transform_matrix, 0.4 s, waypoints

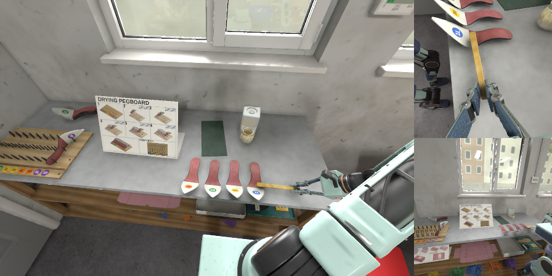R 366 -221 35, 21 58 -79, 97 -2 24, 13. Base. Head 6 49. Camera -2 142 757, 66 7 -75, 10 -99 0
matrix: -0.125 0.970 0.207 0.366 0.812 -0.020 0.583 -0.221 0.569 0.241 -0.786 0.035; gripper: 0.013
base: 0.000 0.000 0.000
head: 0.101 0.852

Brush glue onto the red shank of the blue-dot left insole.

matrix: -0.125 0.970 0.208 0.369 0.816 -0.019 0.578 -0.175 0.565 0.242 -0.789 0.034; gripper: 0.009
head: 0.098 0.850
